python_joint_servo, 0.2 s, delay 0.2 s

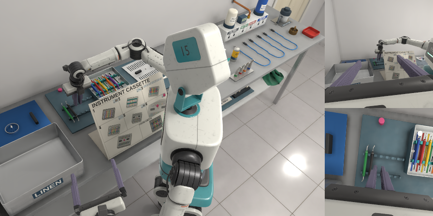R joints 97 33 -105 72 -91 80 84, 598 -267 937, 12 -12 -99, -72 -70 0, 14. L joints 8 34 44 123 -61 91 -18, 362 262 1197, 43 -90 -7, -88 -43 22, 128. Torso joints 387. Base. Camera 180 764 2093, -2 -68 -73, -99 -9 11
right.servo_j([1.688, 0.584, -1.841, 1.250, -1.586, 1.389, 1.470])
right.gripper.move(0.014)
left.servo_j([0.140, 0.593, 0.775, 2.153, -1.063, 1.587, -0.313])
left.gripper.move(0.128)
torso.move(0.387)
base.move(0.000, 0.000, 0.000)

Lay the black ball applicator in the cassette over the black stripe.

right.servo_j([1.644, 0.475, -1.834, 1.152, -1.592, 1.368, 1.489])
left.servo_j([0.140, 0.593, 0.775, 2.152, -1.062, 1.587, -0.314])
